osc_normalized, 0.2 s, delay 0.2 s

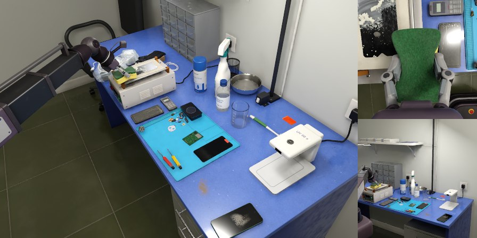R 751 484 187, 57 -1 -82, -1 -100 0, 41. Camera 486 -545 791, 33 68 -66, 86 -50 -8

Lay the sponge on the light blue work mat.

[0.034, -0.280, 0.002, -0.009, -0.008, -0.034, -0.13]
